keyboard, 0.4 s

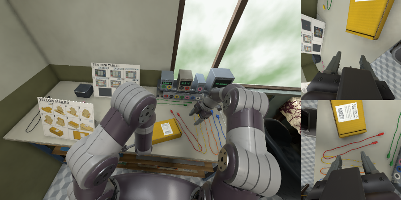R 276 640 451, -26 96 4, -24 -10 97, 60. L -66 665 349, -16 77 62, 21 64 -74, 60. Base. Camera 791, 0 72 69, 100 0 0

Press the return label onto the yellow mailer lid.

esc
